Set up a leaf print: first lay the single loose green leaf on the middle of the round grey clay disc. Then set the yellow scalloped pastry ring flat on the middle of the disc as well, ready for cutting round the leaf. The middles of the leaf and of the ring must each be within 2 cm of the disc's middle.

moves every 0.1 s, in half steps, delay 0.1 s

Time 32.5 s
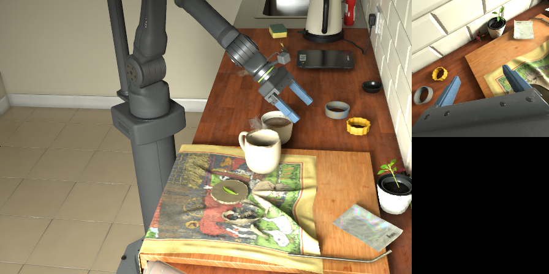C531 R559674563568564465455499411098

R584518567503482499500
R582526566500482500500
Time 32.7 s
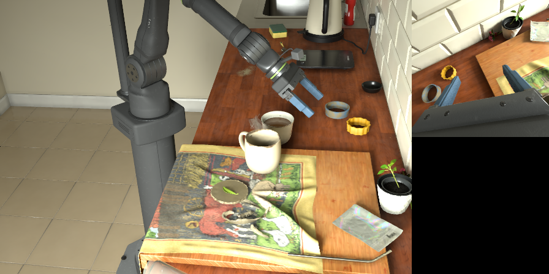C531 R569675570571564470462500408098

R581534563500484500500
R579544563500486500500
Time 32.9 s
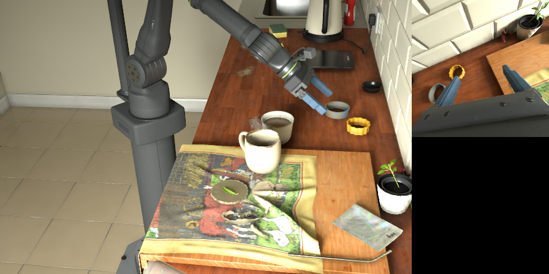C531 R578677578572564475468500405098

R574550559500486500500
R571556555501486498500
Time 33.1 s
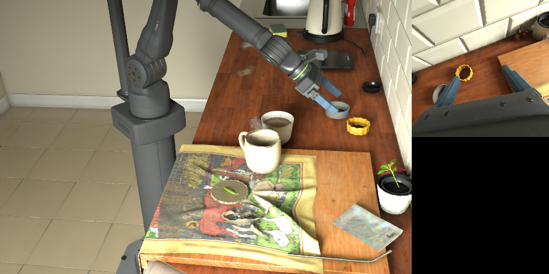C531 R587682585574565479473500404098

R566560551501488498500
R553554542500490500500
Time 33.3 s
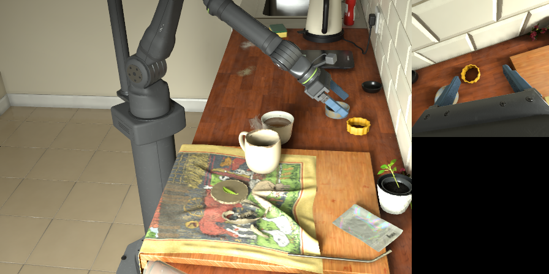C531 R597690592575564484479500402098

R534540528500494500500
R523526519
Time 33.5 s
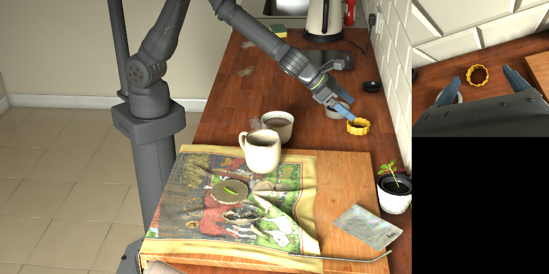C531 R601695596575564486482500402098

R512514509
R505508504
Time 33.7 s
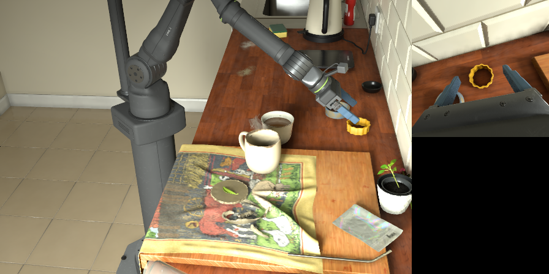C531 R604698598575564487483500401098

R503506503
hold
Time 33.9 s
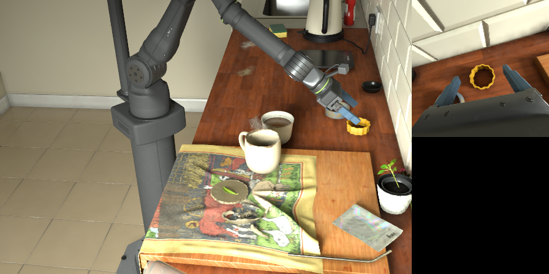C531 R604699599575564487483500401098

hold
hold
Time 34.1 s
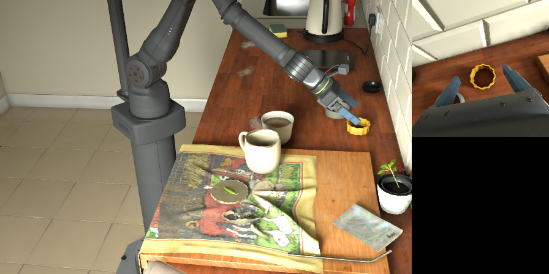C531 R604699599575564487483500401098

R507516498500500500497
R514534497500500500493
R516544498
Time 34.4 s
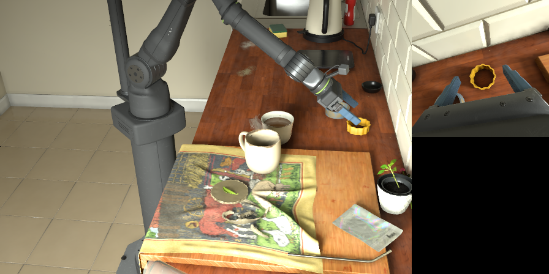C531 R605700599575564487483500401098

R511540498
R509532499
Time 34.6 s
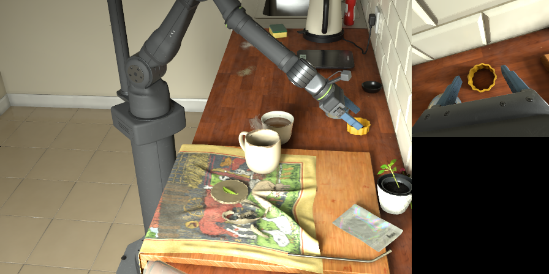C531 R607705599575564487483500401091

R504522500
hold
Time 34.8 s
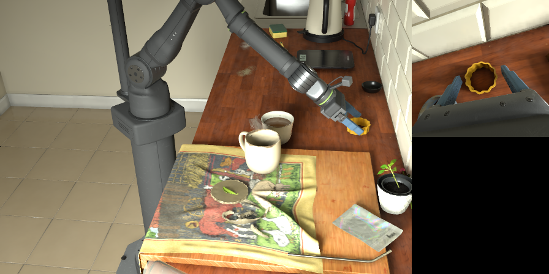C531 R608709598575564487483500401091

R500504500
hold
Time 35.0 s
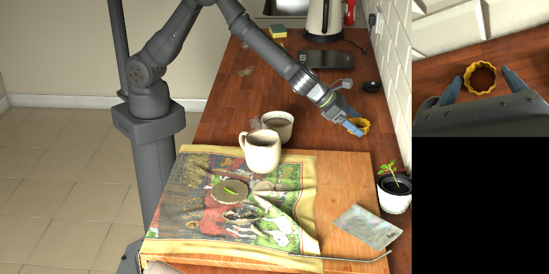C531 R608710598575564487483500401091

R500500500500500500460
R500500500500500500460
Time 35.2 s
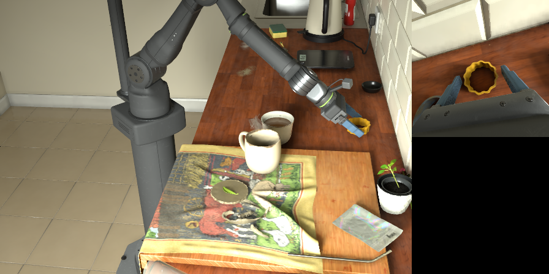C531 R608710598575564487483500401091

R500500500500500500460
hold
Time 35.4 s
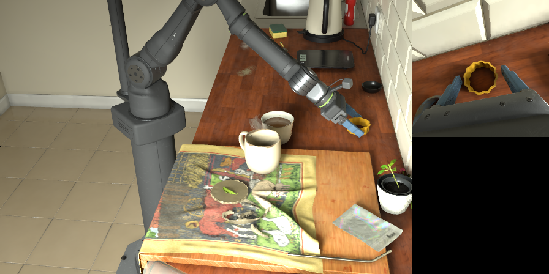C531 R608710598575564487483500401074

R500500500500500500460
R500500500500500500490
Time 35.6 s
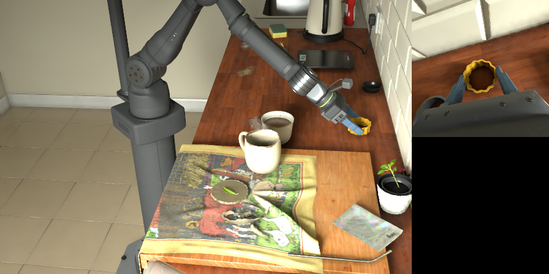C531 R608710598575564487483500401067

R500490500500500500490
R498472499500500500490
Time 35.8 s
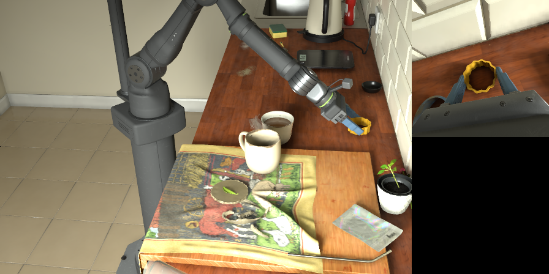C531 R608710598575564487483500401067

R497460497
R495458496
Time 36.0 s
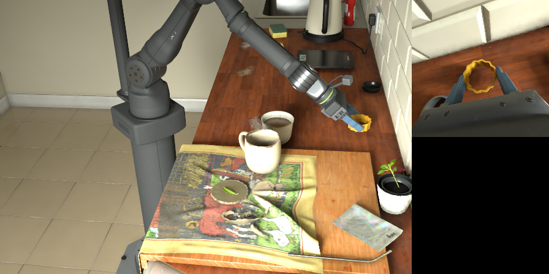C531 R608706598576564487483500401067

R495462496
R497476497
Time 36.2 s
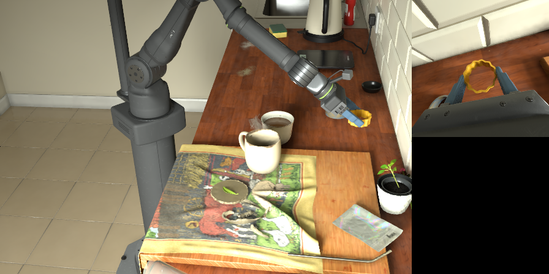C531 R607702598576564487483500401067

R498488499
R498494499
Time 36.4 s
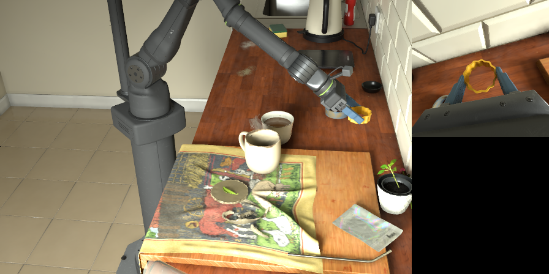C531 R607700598575564487483500401067

R500496500
hold
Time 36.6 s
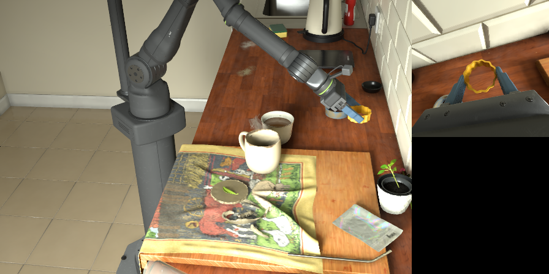C531 R607699597575564487483500401067

R500500500
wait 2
R488486491500502500500
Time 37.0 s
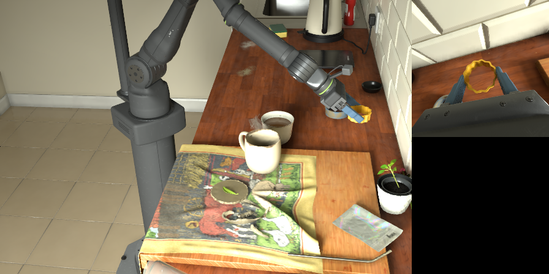C531 R607699597575564487483500401067

R475472482500504500500
R458454469500506500500
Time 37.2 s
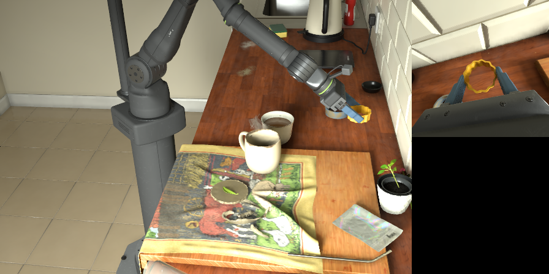C531 R606698597575564486482500402067

R447444458500506500500
R439436453500504500500
